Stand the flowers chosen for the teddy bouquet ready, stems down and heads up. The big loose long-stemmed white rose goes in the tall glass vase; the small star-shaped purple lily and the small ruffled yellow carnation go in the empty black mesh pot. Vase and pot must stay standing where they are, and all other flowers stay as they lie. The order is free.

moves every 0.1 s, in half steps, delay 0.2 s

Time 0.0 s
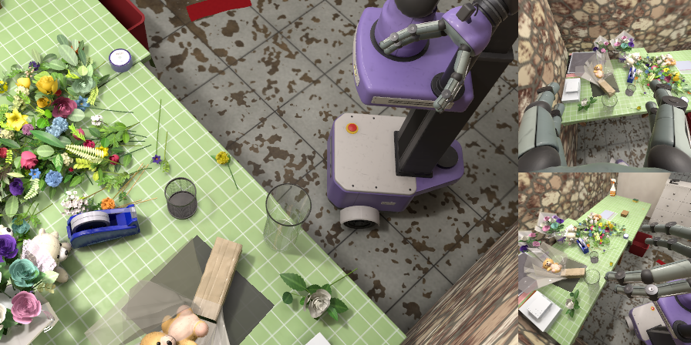C564 R580720409430554453443497582126t518426647i518574647m482574647r482426647e622693521

hold
R500504500
R500516500e500516500
R500530500e500534500
R500542500e500542500
R500550500e501542502
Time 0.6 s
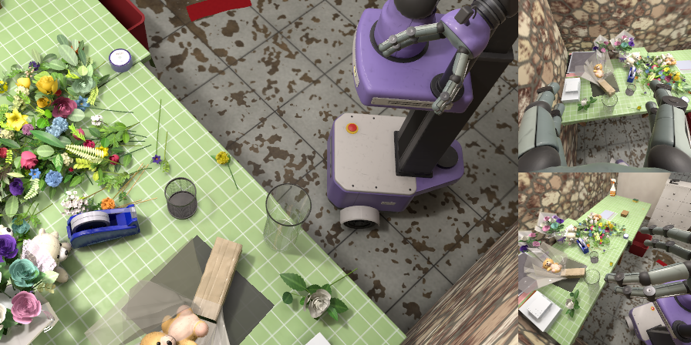C564 R580724409430554453443497582126t518426647i518574647m482574647r482426647e622696521

R501550502e501542502
R503544501e500542500
R502538499e500540500
R499540498e500540500
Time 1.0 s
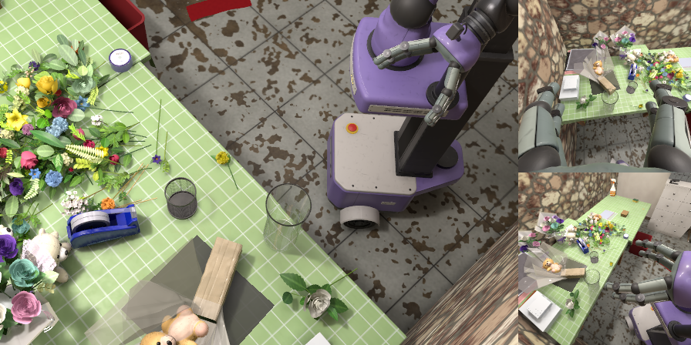C564 R580735409430554453443497582126t518426647i518574647m482574647r482426647e622706521

R500540500e500540500
R500538500e500540500
R500536500e500540500
R500528500e500540500
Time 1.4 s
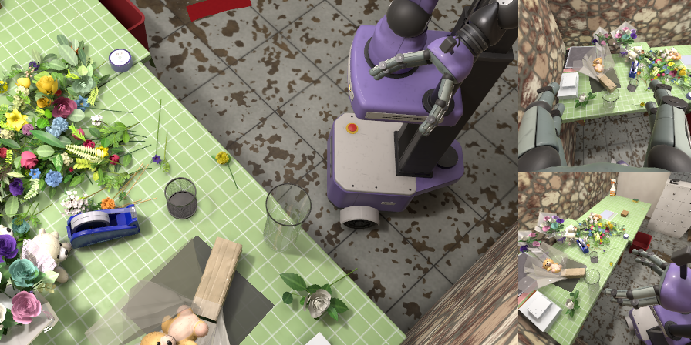C564 R580744409430554453443497582126t518426647i518574647m482574647r482426647e622714521

R500516500e500528500
Re498510501
hold
hold
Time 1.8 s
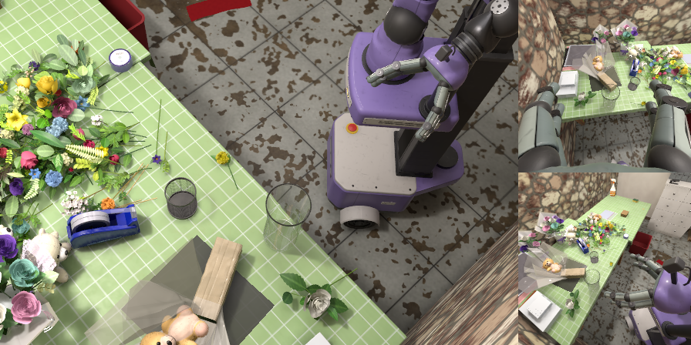C564 R580747409430554453443497582126t518426647i518574647m482574647r482426647e622720521

hold
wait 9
R498502501
R485512506502500499500t500506500i500494500m500494500r500506500
R471524513506498498500t500512500i500489500m500489500r500511500
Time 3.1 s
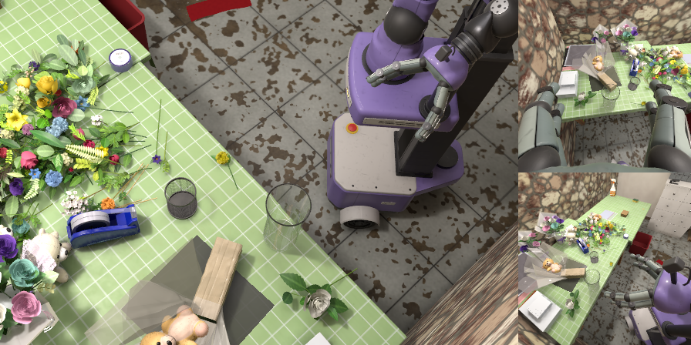C564 R580748409430554453443497582126t518426647i518574647m482574647r482426647e622720521

R458538518513496494500t500511500i500489500m500489500r500511500
R448550521520494491500t500509499i500489499m500489499r500511499
R440560522526490489500t500506500i500489500m500489500r500511500
R436566523529488485500t500505500i500489500m500489500r500511500
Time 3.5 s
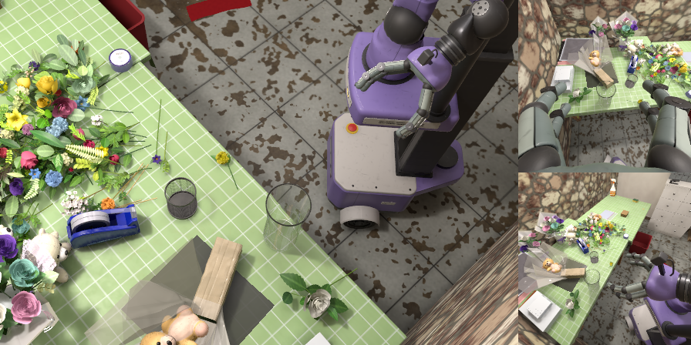C564 R571756412434561457440491580106t518439647i518561647m482561647r482439647e622720522

R434568524530486483500t500506500i500488500m500488500r500512500
R434568524530484483500t500507500i500489498m500489498r500511498
R435568526530484483500t500508500i500489493m500489493r500511493
R435570526528484484500t500508500i500488487m500488487r500512487
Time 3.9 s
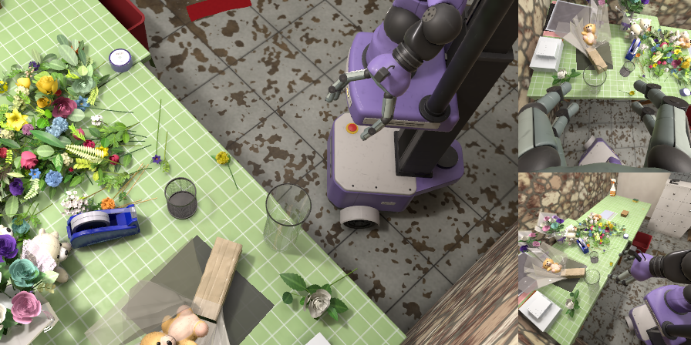C564 R557772418446577466431482570084t518447647i518547646m482547646r482453646e617720518

R431570526526484484500t500509498i500488486m500488486r500512486
R429570527524484485500t500509494i500489491m500489491r500511491
R427572527520482485500t500509491i500489496m500489496r500511496
R423572529518482486500t500510487i500490499m500490499r500510499
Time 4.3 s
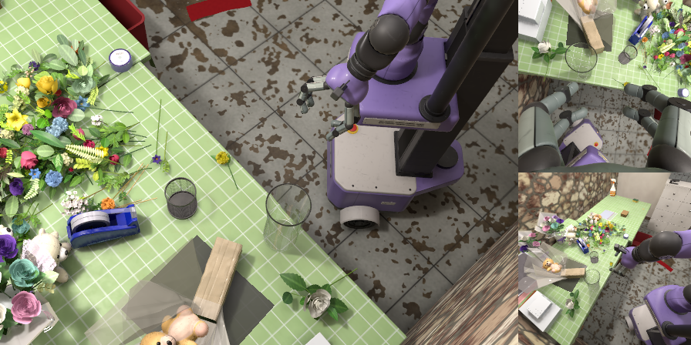C564 R542787423459589477420478556057t518458644i518531632m482531632r482469632e609720509

R420570531518482486500t500511489i500488499m500488499r500512499
R420568531516484487500t500509493i500494499m500494499r500506499
R417568534514484487500t500507498i500495500m500495500r500505500
R415568535512482488500t500505500i500497500m500497500r500503500
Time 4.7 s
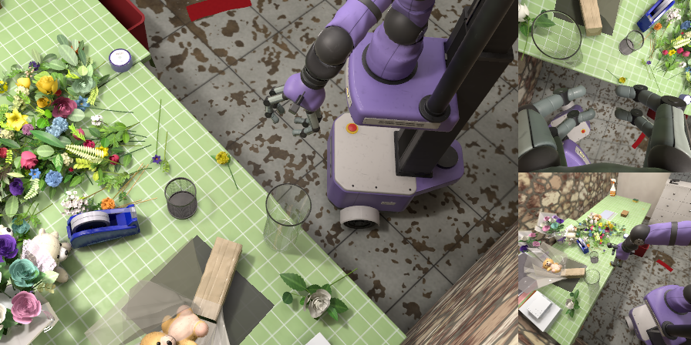C564 R525804430472595485412481543031t518471631i518519631m482519631r482481631e597722499

R413566536512484488500t500505500
R413564536510484489500t500507500
R411564536509484490500t500507500
R410564539507486491500t500506500
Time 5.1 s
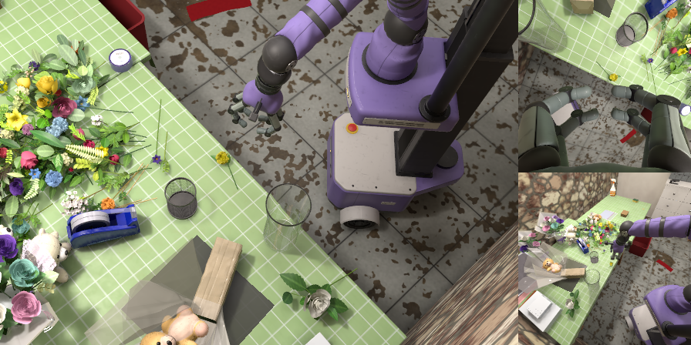C564 R506818438483598491405486529022t518478631i518516631m482516631r482484631e579729490

R409564537507486491500t500502498i500496498m500496498r500504498
R408564538507486491500t500501500i500499500m500499500r500501500
R406564539506488493500t500501500i500501500m500501500r500499500
R406562541506488493500i500502501m500502501r500498501
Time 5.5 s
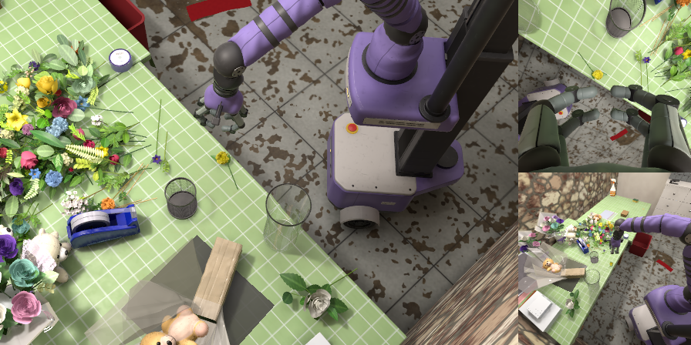C564 R486833446492600495402493518015t518483630i518514630m482514630r482486630e559742487

R408562540506488493500
R408566538504490494500
R410570539502492495500
R414572538503494497500
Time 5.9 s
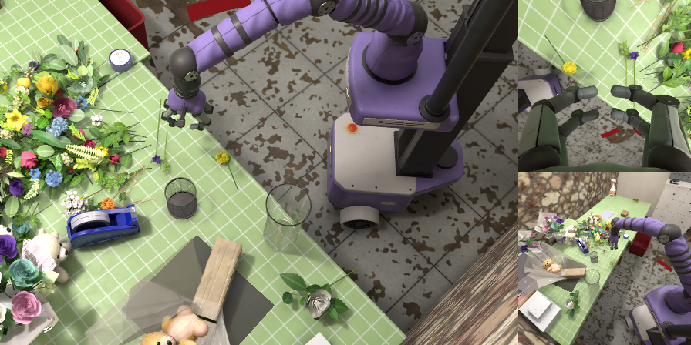C564 R465847455499600499400499509015t518484630i518516631m482516631r482484631e540762487

R428572531502496499500
R445568524
R464556513
R481546506
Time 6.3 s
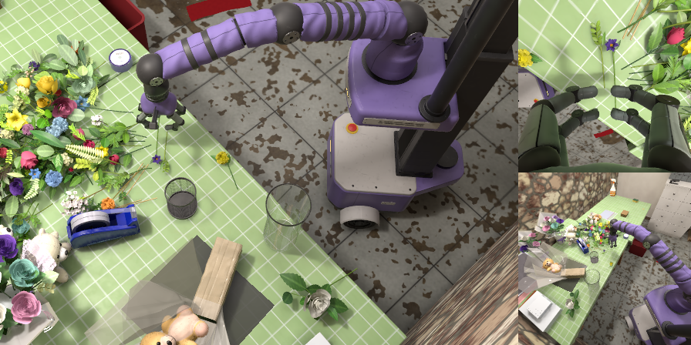C564 R449863461501600500400501506015t518484630i518516631m482516631r482484631e527790488

R492524501
hold
R500498500
hold
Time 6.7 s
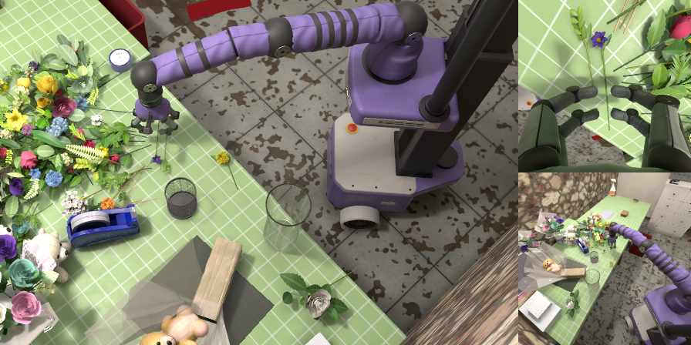C564 R447869462500600500400500506015t518484630i518516631m482516631r482484631e525798488

hold
R500520500500498500500
R498542501
R498552501500498500500
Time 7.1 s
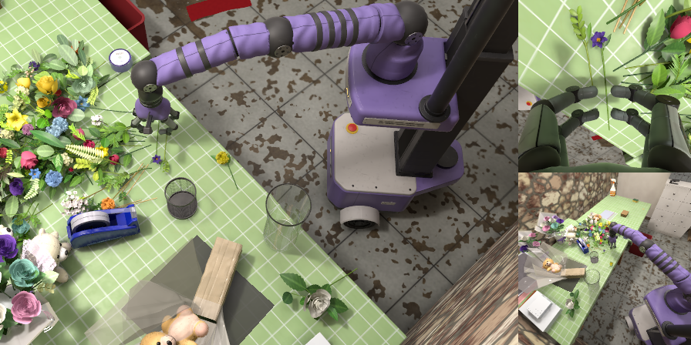C564 R447871462500600500400500505015t518484630i518516631m482516631r482484631e525798488

R498546501
R500536500
R500528500
R500514500
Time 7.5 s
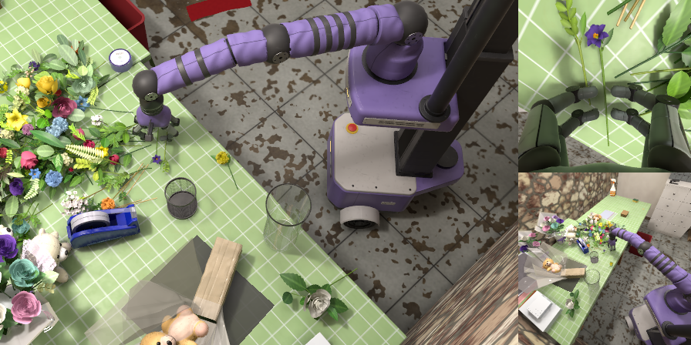C564 R446881462501600500400501504015t518484630i518516631m482516631r482484631e524805487

hold
Rt500498502
R502508499500498500500
Rt500498503
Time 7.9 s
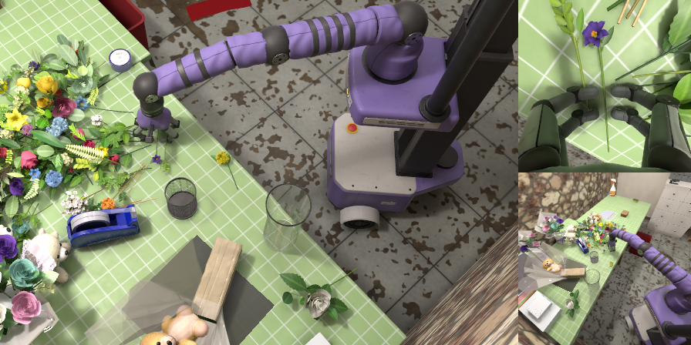C564 R446882462500600500400500504014t518485629i518516631m482516631r482484631e524806488

Rt500497503
Rt500500503i500497500m500497500r500503500
Rt500503502i500495500m500495500r500505500
Ri500495500m500495500r500505500
R500508500t500503501i500495500m500495500r500505500
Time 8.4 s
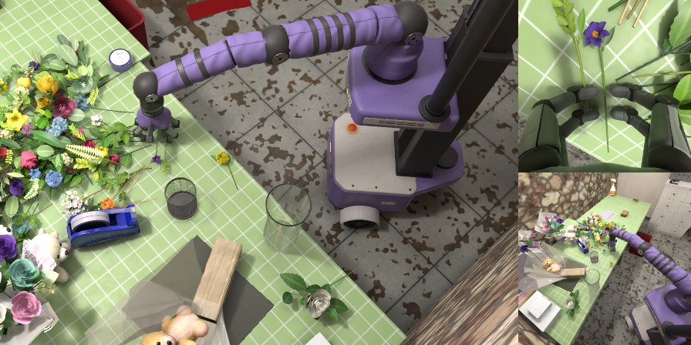C564 R447882462501600499400501503011t518487629i518514631m482514631r482486631e524805488

Rt500502501i500495500m500495500r500505500
Rt500502501i500495500m500495500r500505500
Rt500503501i500495500m500495500r500505500
Rt500503501i500496500m500496500r500504500
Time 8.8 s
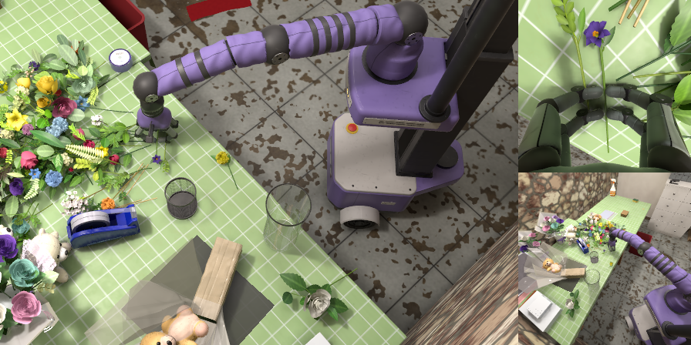C564 R446882462500600499400500503001t518491629i518508631m482508631r482492631e524805488

Rt500503501i500499500m500500499r500500499
Rt500500499i500497498m500497498r500504498
Rt500502498i500494496m500494496r500506496
hold
hold
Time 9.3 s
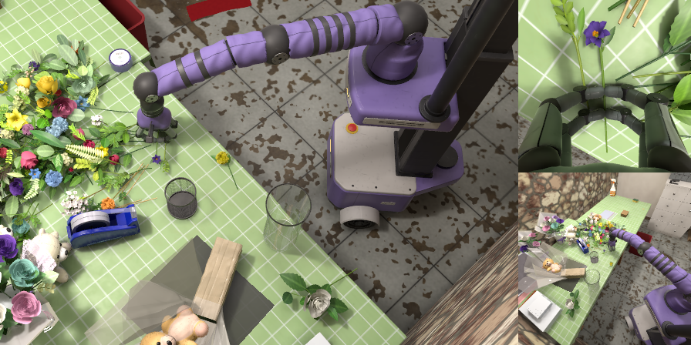C564 R446882462500600500400500504000t518493629i518506630m482507630r482493630e524805488

R501490502
R502472499
R501448497
R502434495496500500500i500497498
R503422492486498497500
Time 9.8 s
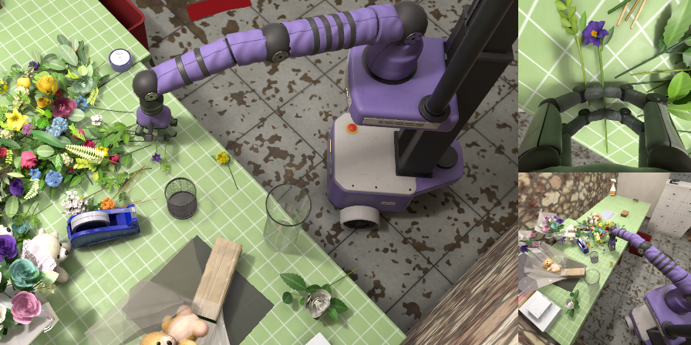C564 R446876462500600500400500503000t518493629i518505630m482506630r482493630e525801488

R505414487474496496500
R507416475465494495500
R510424467461492495500
R510434458458492494500
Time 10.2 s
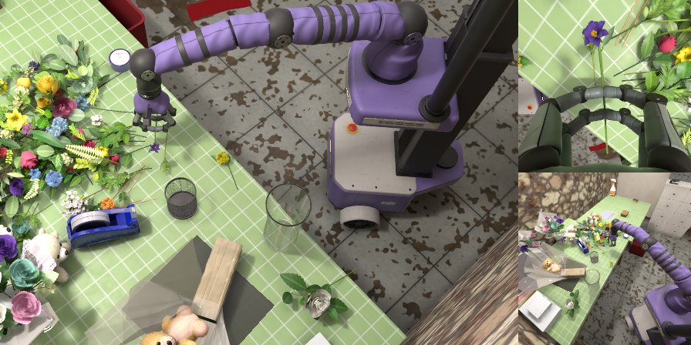C564 R447859458503598482400503500000t518493629i518505630m482506630r482494630e525790493

R512440453458494494500
R514448446458494494500
R515450443458494494500
R517454438459496496500
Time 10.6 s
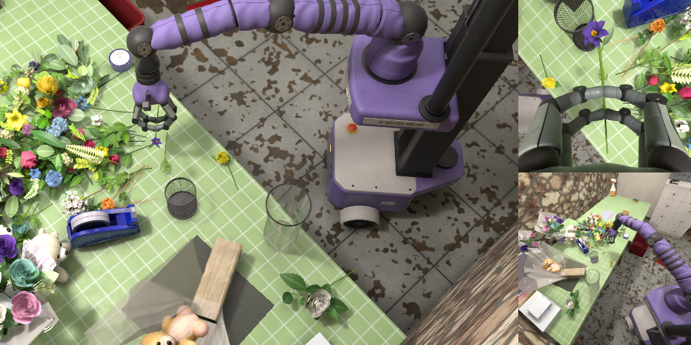C564 R450845447509588453400506493000t518493629i518505630m482506630r482494630e525786499

R519456433457498497500
R519458428460498498500
R520462426462500497500
R523462422462502499500
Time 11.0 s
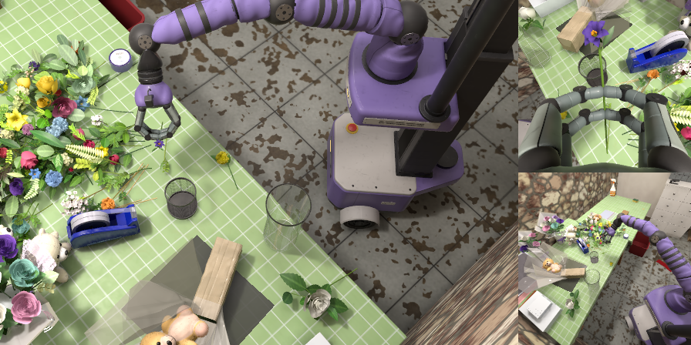C564 R455835432513570429401507489000t518493629i518505630m482506630r482494630e525784503

R525462422463502501500
R525464417463502501500
R527466416465504500500
R529470417472504501500
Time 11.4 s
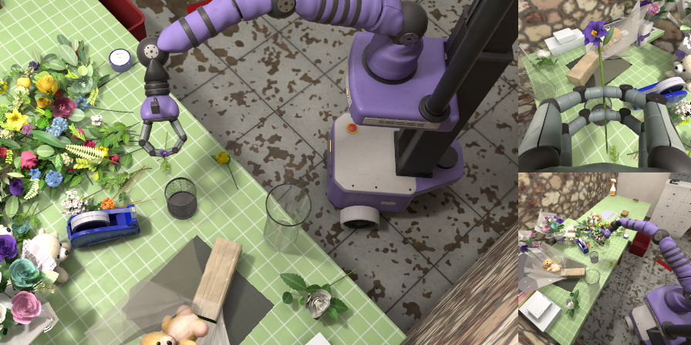C564 R460826413512547413401504488000t518493629i518505630m482506630r482494630e526781505

R530476424481504502500
R525496443489502500500
R516514467
R509516485
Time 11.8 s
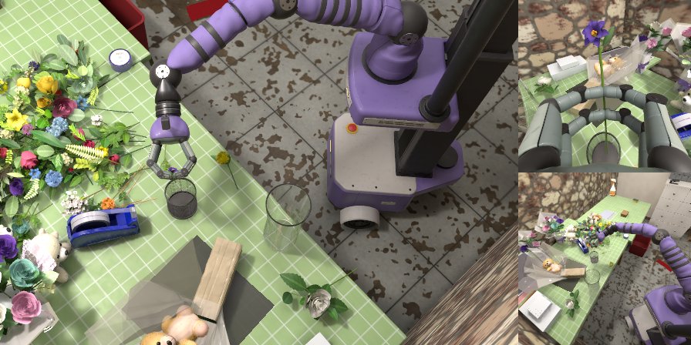C564 R466821397510534406401502490000t518493629i518505630m482506630r482494630e526781503

hold
R501500502
R502498499
hold
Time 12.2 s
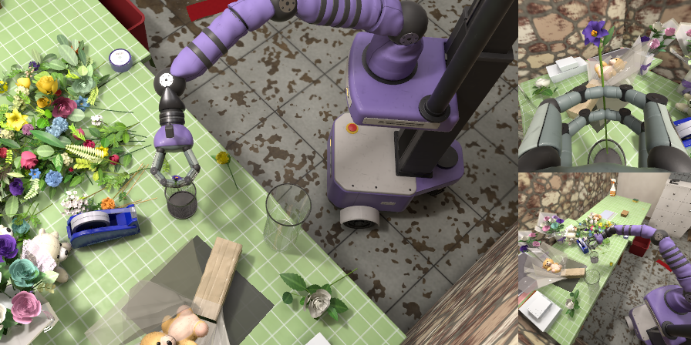C564 R467823396510533406400502491000t518493629i518505630m482506630r482494630e526782503

hold
R501518502
R500538504t500502498i500498499m500496498r500504498
R499558507498500501500
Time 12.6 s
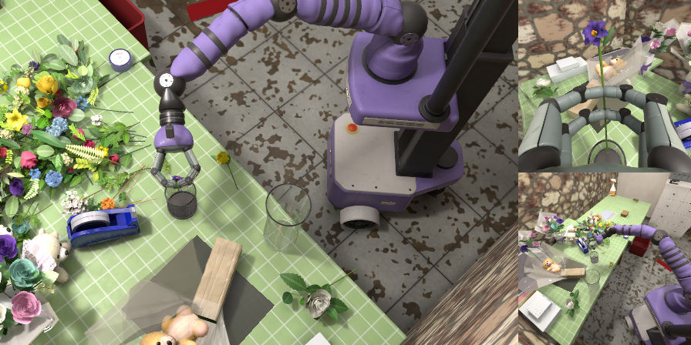C564 R468825395510533406401502490000t518493629i518505630m482506630r482494630e526782503

R500568509
R498568512
R498562512
R500552509
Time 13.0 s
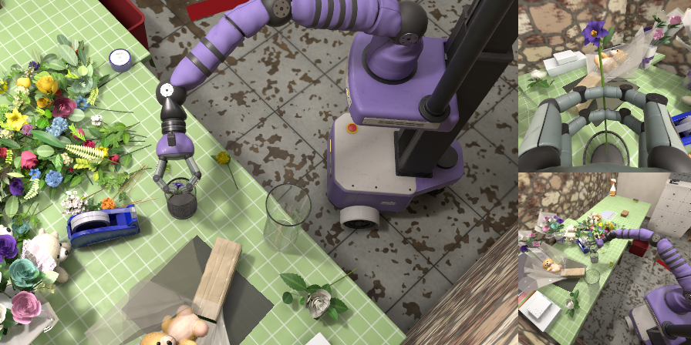C564 R467838397510532406401502490000t518493629i518505630m482506630r482494630e523790504

R501542506
R500530504
R500524504
R501512502
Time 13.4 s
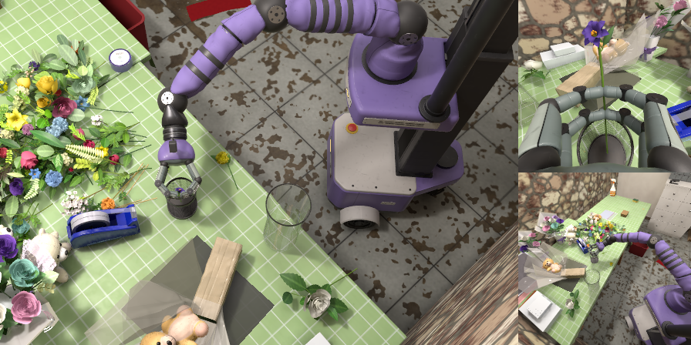C564 R467848399510532406400502490000t518493629i518505630m482506630r482494630e522796505

hold
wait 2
Ri500498500m500496499r500504499
Rt500495506i500504505m500504506r500496506
R500500500t500477516i500528518m500526517r500474517
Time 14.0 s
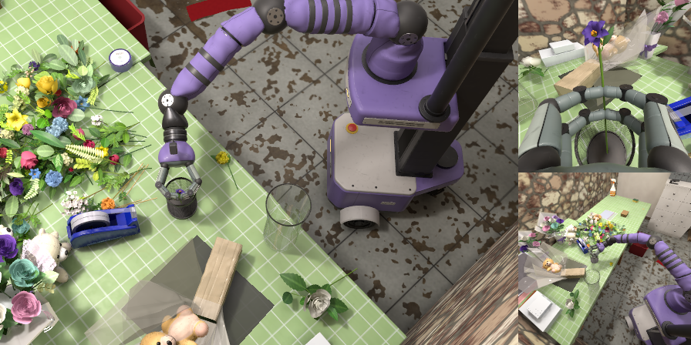C564 R467850399510532406400502490000t518493629i518505630m482506630r482494630e521797505

Rt500453519i500548519m500546518r500454518
Rt500443511i500560511m500556511r500443511
R501498502t500458501m500542501r500459501
R504498498t500478497i500523496
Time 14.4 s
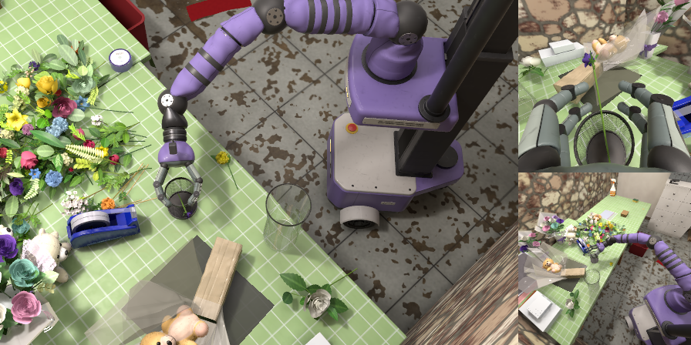C564 R467850399510532406400502490083t518449650i518548651m482547650r482453650e521797505

R500498500501502502500t500492498i500510497m500513497r500488497
hold
R497498503500500500500t500498500
hold
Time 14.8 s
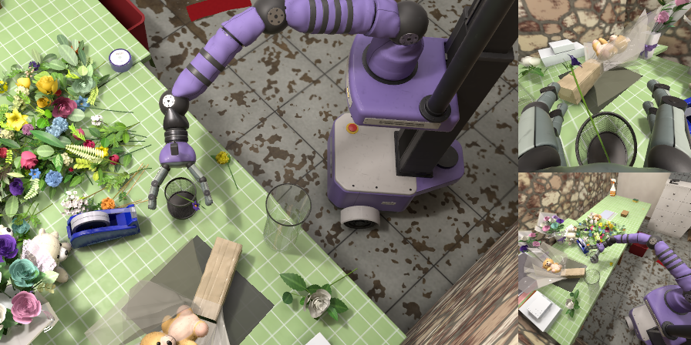C564 R467850399509533406400501491126t518426647i518573647m482573647r482427647e522797505

R500498504t500506500i500498500m500497500r500503500
R500488515t500513500i500492500m500491500r500508500
R499474529i500489500m500489500r500511500
R500458546t500509499i500489499m500489499r500511499
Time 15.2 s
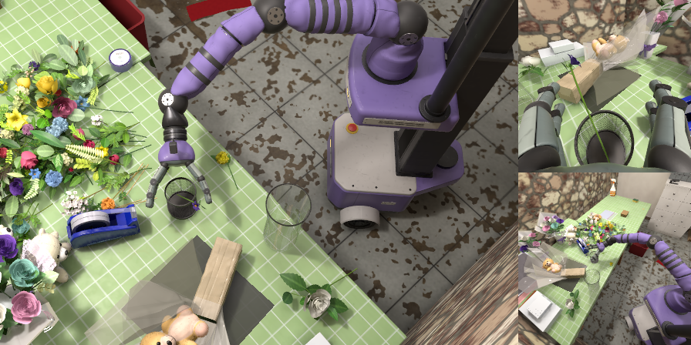C564 R467849400509533406400501491122t518432647i518570647m482570647r482430647e522796506

R501448563t500506500i500490500m500489500r500511500
R506452574510502502500t500505500i500489500m500489500r500511500
R514466572519504505500t500505500i500488500m500488500r500512500
R524488555532506508500t500506500i500489500m500489500r500511500
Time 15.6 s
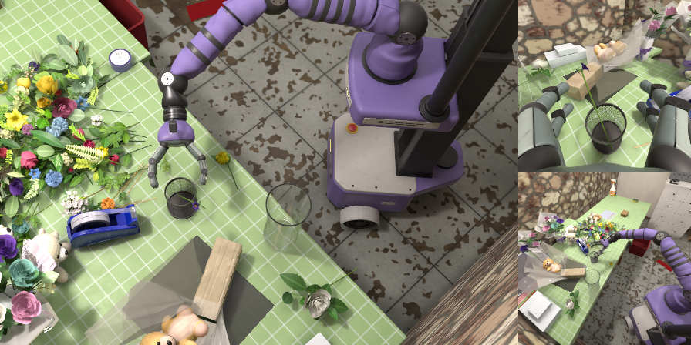C564 R467839414508535407400501492098t518442647i518557647m482556647r482444647e524784517

R529510537543504508500t500507500i500489500m500489500r500511500
R535522524547500508500t500508500i500488500m500488500r500512500
R534526522547494508500t500508500i500489500m500489500r500511500
R534528527545488509500t500508500i500495500m500495500r500505500
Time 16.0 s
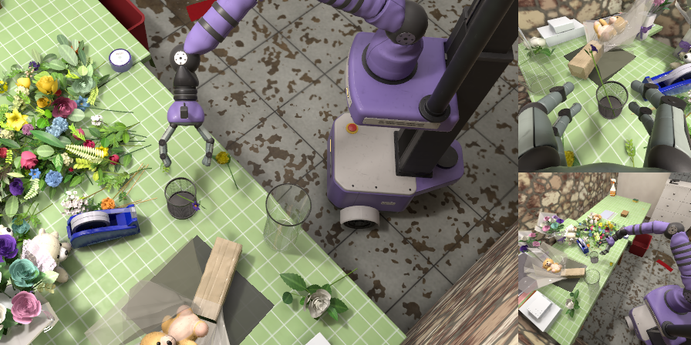C564 R473841423503561420400496494076t518451647i518543647m482542647r482458647e532766516

R535528526545482509500t500509500i500496500m500496500r500504500
R537528530543476509500t500509500
R536526532541472508500t500502500i500493499m500493499r500507499
R536526539541470508500t500501500i500499500m500499500r500501500
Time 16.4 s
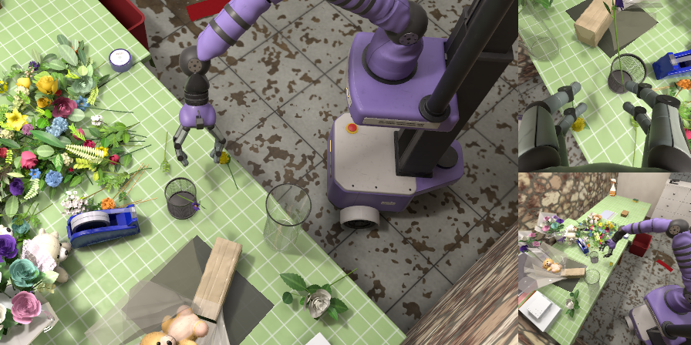C564 R481848430506583445402493479058t518462647i518536647m482536647r482464647e539757504

R538526542538470507500t500502500i500498500m500498500r500502500
R535526546532474508500i500502500m500502500r500498500
R532530547525478507500m500502500r500498500
R525534533
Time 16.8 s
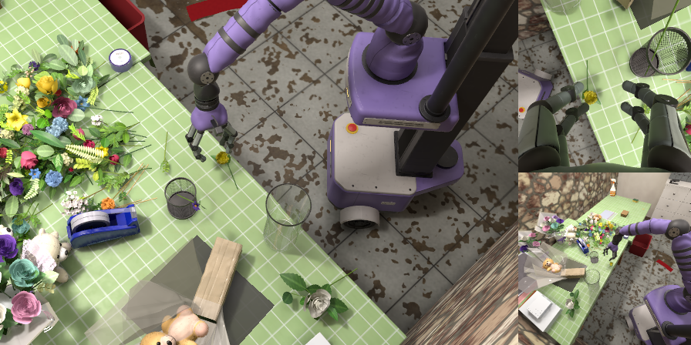C564 R488854441508595471410495457053t518464647i518533647m482533647r482467647e544753497

R517536519504496500500
R508524509
R503508501
hold
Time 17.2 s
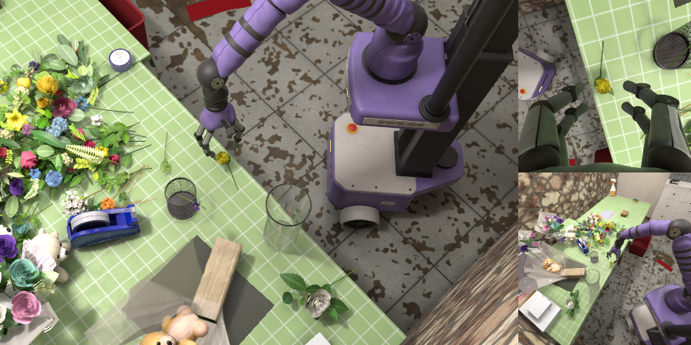C564 R492861446508597477412496452054t518465647i518535646m482535647r482465647e544752497

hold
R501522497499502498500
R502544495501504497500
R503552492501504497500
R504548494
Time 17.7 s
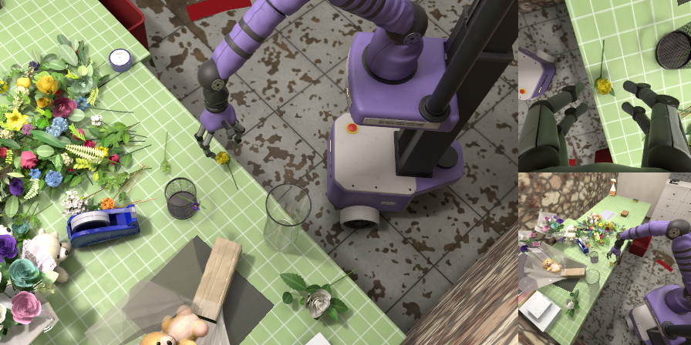C564 R492865446509597477412497453054t518465647i518535646m482535647r482465647e542755496

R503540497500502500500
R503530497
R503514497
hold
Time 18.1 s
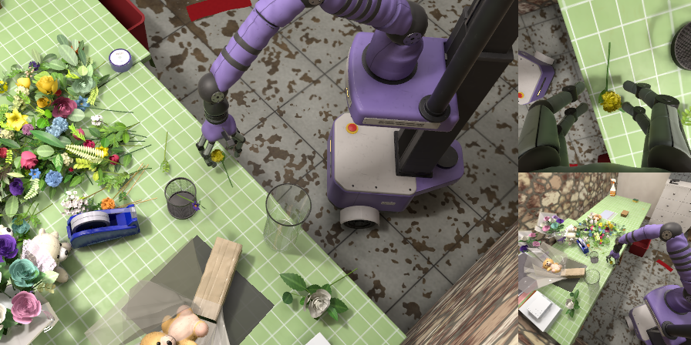C564 R493875444510597478411498454054t518465647i518535646m482535647r482465647e539760494

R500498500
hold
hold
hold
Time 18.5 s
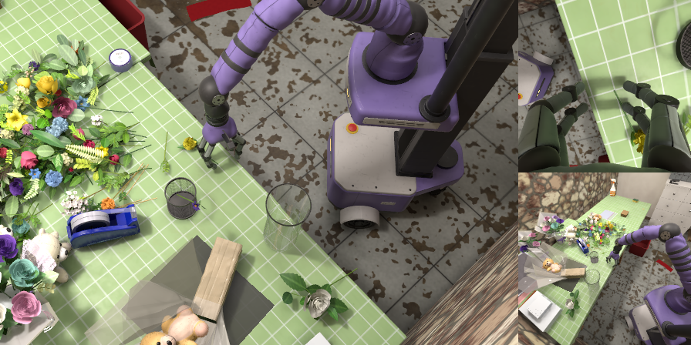C564 R493876444509597478411498455054t518465647i518535646m482535647r482465647e539760494

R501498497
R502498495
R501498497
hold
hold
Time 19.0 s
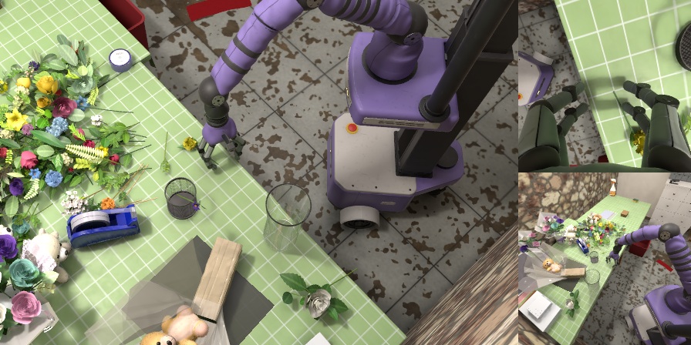C564 R493876444510597478411498454054t518465647i518535646m482535647r482465647e539760494

hold
R495478504
R488458507
R473442514500492500500
R460442519500482500500
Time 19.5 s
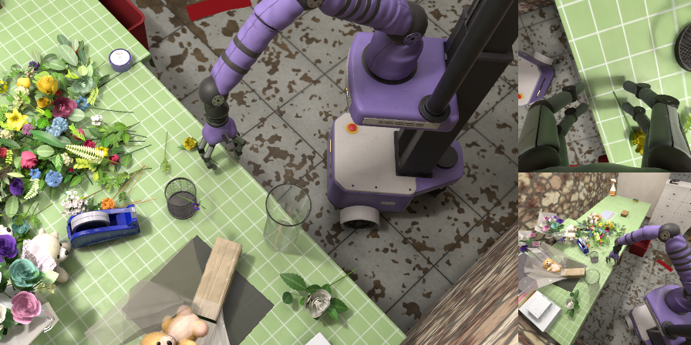C564 R492872444509597477411498455054t518465647i518535646m482535647r482465647e540758495

R450460522500472500500
R449484522500466500500
R447498523500464500500
R448500525498466501500
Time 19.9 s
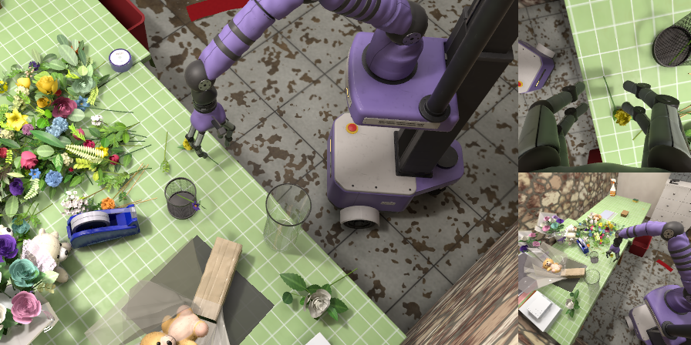C564 R483862448513597479419498441054t518465647i518535646m482535647r482465647e537762498

R450500522498468501500
R456500519500470500500
R467500514501476502500
R479498507501482502500
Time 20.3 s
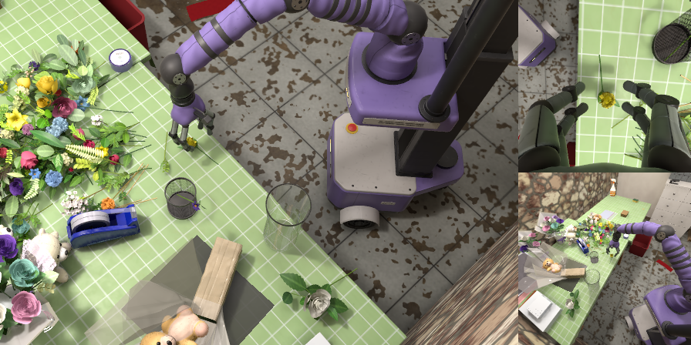C564 R472862454518597482437497422054t518465647i518535646m482535647r482465647e530773498

R487498506
R493500505500498500500
hold
hold
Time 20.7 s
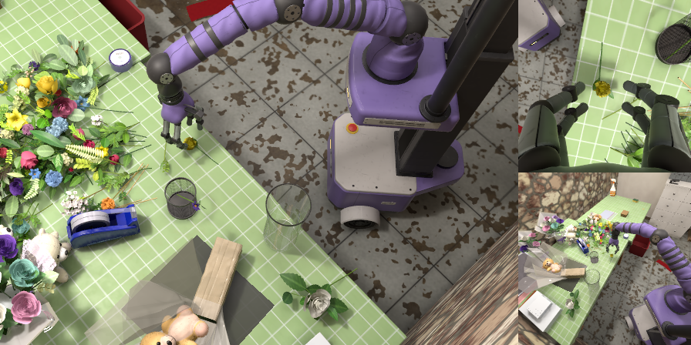C564 R468862455519597485446497416054t518465647i518535646m482535647r482465647e528778497

R503520501500502500500
R504542500500504500500
R506550499
R507544497
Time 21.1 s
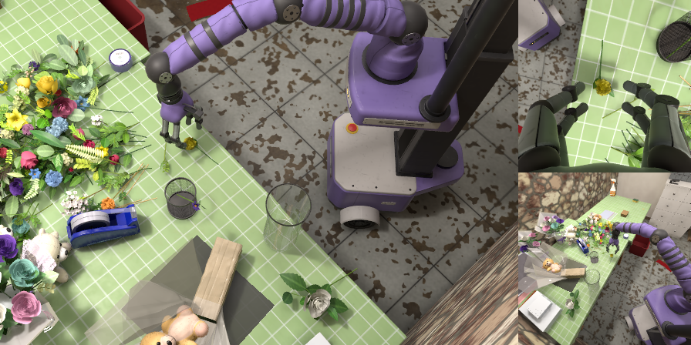C564 R468865456519597485445498416054t518465647i518535646m482535647r482465647e528779498

R507536495
R504526494
R502514499
hold
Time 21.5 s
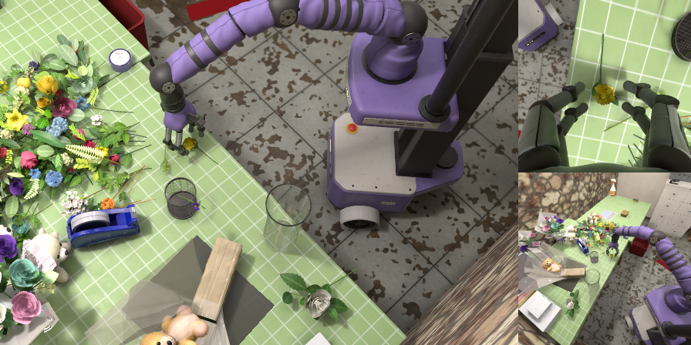C564 R469875455519597484445497417054t518465647i518535646m482535647r482465647e527782497

R500500500
hold
Rt500503500i500497500m500497500r500503500
Rt500505500i500495500m500495500r500505500
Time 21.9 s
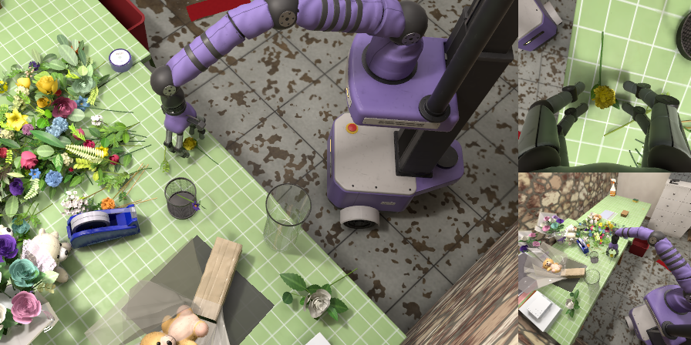C564 R469876455519597484445497417054t518465647i518535646m482535647r482465647e526783497

Rt500505500
Rt500505500i500495500m500495500r500505500
Rt500505500i500495500m500495500r500505500
R500500500t500505500i500495500m500495500r500505500
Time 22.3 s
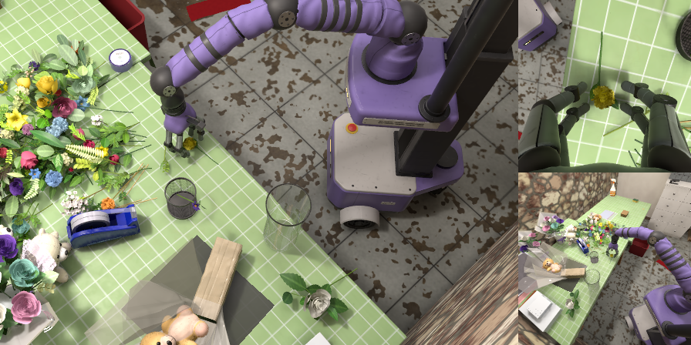C564 R469876455519597484445497417045t518469647i518531647m482531647r482469647e527783497

R502500499t500505500i500495500m500495500r500505500
R501498497t500505500i500495500m500495500r500505500
Rt500505500i500495500m500495500r500505500
R500500500t500505500i500495500m500495500r500505500
